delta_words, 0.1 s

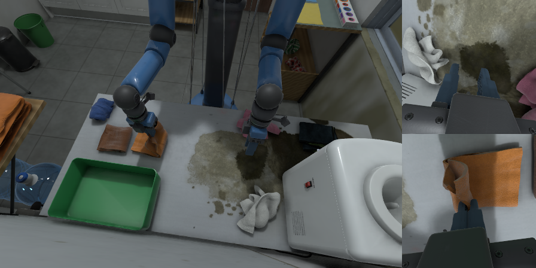R -191 682 355, 13 99 -3, -97 13 20, 5. L 196 638 271, -6 94 -34, 14 34 93, 32. Base. Camera 1540, 2 89 46, 100 -2 0

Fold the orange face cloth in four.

R left 24 down 14 away 4 tipright 2 close 5 L right 0 B500500500
